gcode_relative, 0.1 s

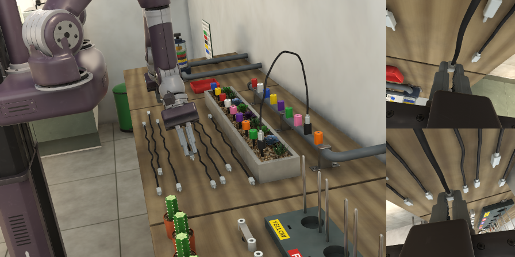R 334 -125 70, 9 -54 -84, 99 -3 12, 11. L 315 374 72, 2 55 -84, -100 0 -2, 11. Base. Camera 196 -1249 589, 13 92 -37, 98 -18 -12

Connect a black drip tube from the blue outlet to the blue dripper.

T1 G91 G1 X8.9 Y3.7 Z9.3 A3.0 B-1.8 C-0.9 S0.0
T2 G91 G1 X2.0 Y3.7 Z9.8 A-3.5 B-0.4 C0.2 S0.0
